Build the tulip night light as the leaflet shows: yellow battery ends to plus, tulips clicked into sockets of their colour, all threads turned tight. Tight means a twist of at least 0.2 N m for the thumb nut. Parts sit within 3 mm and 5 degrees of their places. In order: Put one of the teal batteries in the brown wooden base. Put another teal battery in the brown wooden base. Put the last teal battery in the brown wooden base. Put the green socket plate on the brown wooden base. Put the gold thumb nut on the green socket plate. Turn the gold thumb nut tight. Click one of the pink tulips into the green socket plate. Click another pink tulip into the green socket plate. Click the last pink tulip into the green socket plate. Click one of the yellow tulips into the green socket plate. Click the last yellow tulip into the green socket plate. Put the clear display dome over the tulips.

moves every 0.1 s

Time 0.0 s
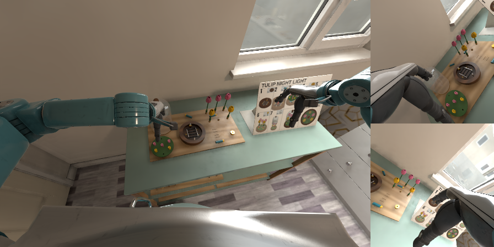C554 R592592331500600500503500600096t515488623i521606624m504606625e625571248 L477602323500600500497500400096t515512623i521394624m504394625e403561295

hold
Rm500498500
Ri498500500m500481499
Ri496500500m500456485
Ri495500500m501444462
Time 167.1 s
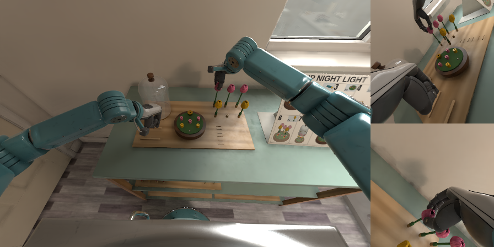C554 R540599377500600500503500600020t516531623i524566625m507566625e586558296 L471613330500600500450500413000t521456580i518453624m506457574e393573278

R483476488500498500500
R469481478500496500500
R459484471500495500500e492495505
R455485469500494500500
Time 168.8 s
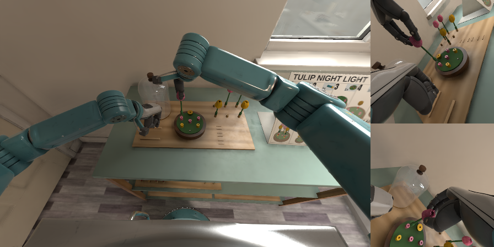C554 R496586348500600500484500599019t515532624i523566625m506566625e568555301 L471612330500600500450500413000t521456580i518453624m506457574e393573278

R501503499501499502500
R501506498502499503500
R501505498502500502500
R500503499
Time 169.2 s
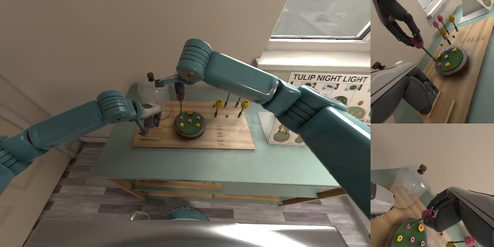C554 R497588348498600502483498599019t515532624i523566625m506566625e570557300 L471612330500600500450500413000t521456580i518453624m506457574e393573278

R499504500
R500505500
R500505500
R500507500
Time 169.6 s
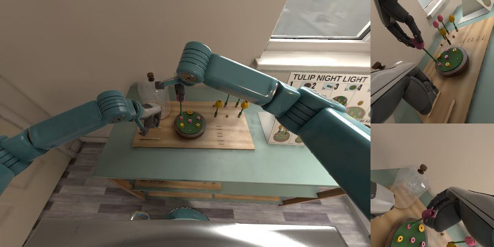C554 R496589348497600503484497599020t515531624i523566625m506566625e570558300 L471612330500600500450500413000t521456580i518453624m506457574e393573278

hold
R501507500
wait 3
R501503500
R501500500
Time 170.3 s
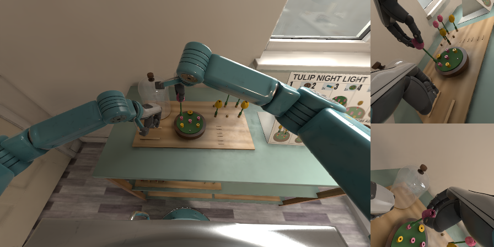C554 R497589348497600503484497599019t515531624i523566625m505566625e570558300 L471612330500600500450500413000t521456580i518453624m506457574e393573278

R500497500
R500494500
R500494500
R500497500
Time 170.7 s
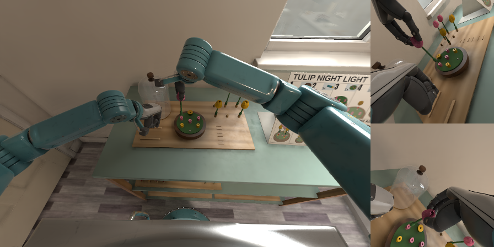C554 R497587348497600502484497599019t515531624i523566625m505566625e570557300 L471612330500600500450500413000t521456580i518453624m506457574e393573278

R500499500
hold
hold
hold
Rt502533485
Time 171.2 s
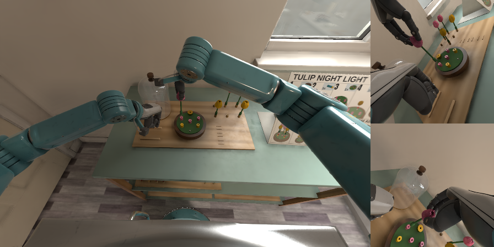C554 R497587348498600502484497599019t515531624i523566625m505566625e570557300 L471612330500600500450500413000t521456580i518453624m506457574e393573278

hold
hold
R500502499
R500504498
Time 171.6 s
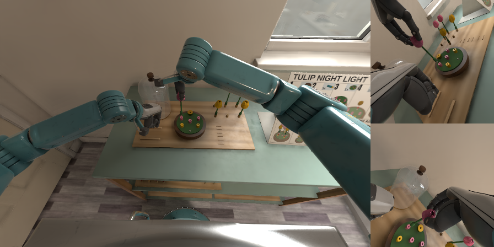C554 R497587348498600502484497599019t514531624i523565625m505566625e570557300 L471612330500600500450500413000t521456580i518453624m506457574e393573278

R500504499
R500503500
R500504500
R500505500
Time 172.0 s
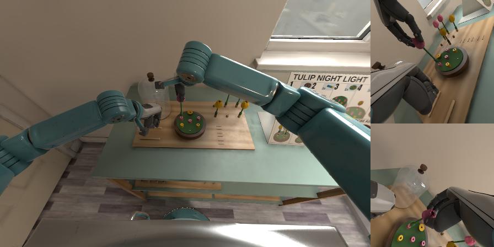C554 R497589347498600502484497599019t514531624i523565625m505566625e570558300 L471612330500600500450500413000t521456580i518453624m506457574e393573278

R500505500
R500504500
R500503500
hold
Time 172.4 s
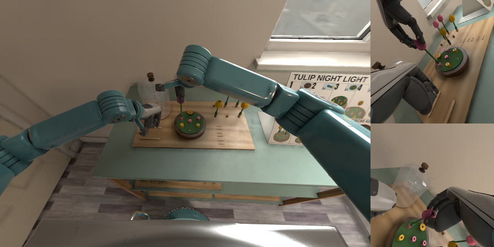C554 R497590347498600502484497599019t514531624i523565625m505566625e570559299 L471612330500600500450500413000t521456580i518453624m506457574e393573278

hold
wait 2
R500505500
R500511500
R500514500
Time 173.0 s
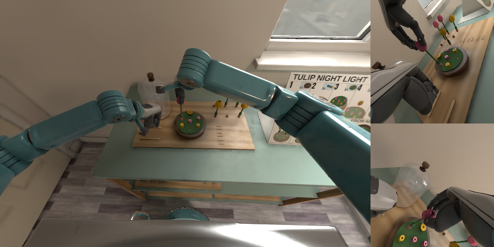C554 R496592348497600503483497599019t514531624i523565625m505566625e570560299 L471612330500600500450500413000t521456580i518453624m506457574e393573278

R501516499
R501516500t505534484
R502515500
R501508500
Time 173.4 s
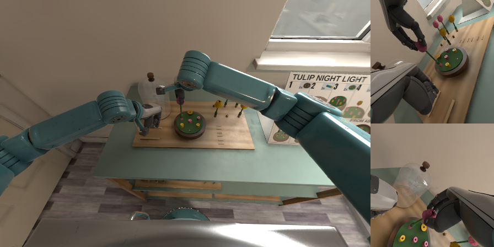C554 R496592348497600504483496599020t514531624i523565625m505566624e570561299 L471612331500600500450500413000t521456580i518453624m506457574e393573279

R501502500
R501500501
R501500500
R501499500
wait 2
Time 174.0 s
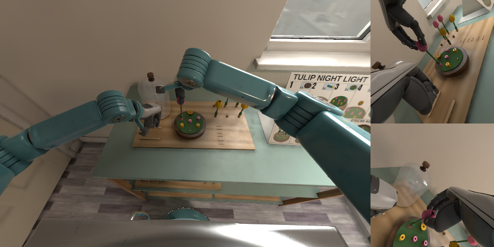C554 R497592347498600502483497599019t514532623i523565625m505566625e570560299 L471612330500600500450500413000t521456580i518453624m506457574e393573278

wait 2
R500500500t502518494i499491498m500491497
Rt499500500i500499500m500499500
Rt500499500i500501500m500501500
Rt500499500i500501500m500501500
Rt500499500i499502500m500502500
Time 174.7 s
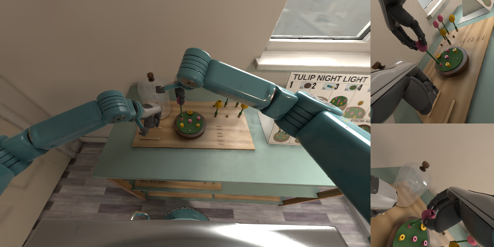C554 R497592347498600502484497599025t515529624i524568626m505569625e570560299 L471612330500600500450500413000t521456580i518453624m506457574e393573278

Rt500498500i499502500m500502500
Rt500497499i499504499m500504499
Rm500503499
Rm500501500
Rt500497501i501499501m500498501
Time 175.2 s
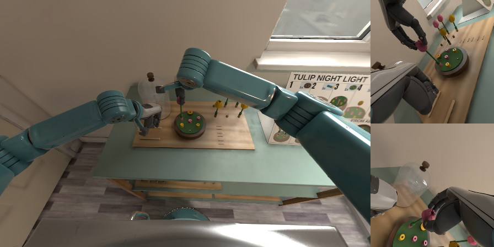C554 R497592347498600502484497599031t514526623i523572625m505572625e570560299 L471612330500600500450500413000t521456580i518453624m506457574e393573278

R501493500i501498501m501498501
R501481501t501498501e500487504
R510477506500501500500
R525484514500503499500
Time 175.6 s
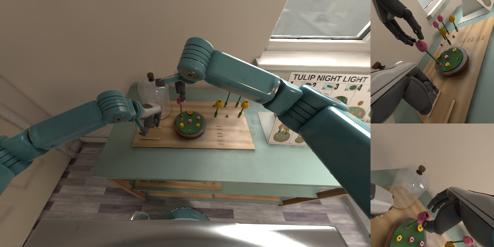C554 R498586348498600502484497599031t515524624i524570626m506570625e571556300 L471612330500600500450500413000t521456580i518453624m506457574e393573278

R540492521499505499500
R548496527499505500500
R552497529499505500500
R554498529500504499500e529493493
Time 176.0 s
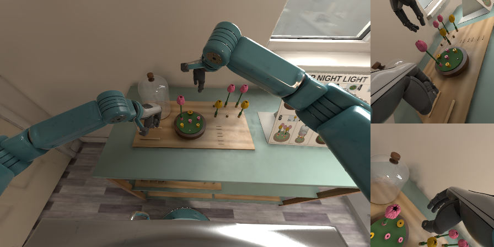C554 R514583357498600501490498599031t515524624i524570626m506570625e582555298 L471612330500600500450500413000t521456580i518453624m506457574e393573278

R554501528500504499500
R553506527500504500500
R551512525499504500500
R550519522499505499500
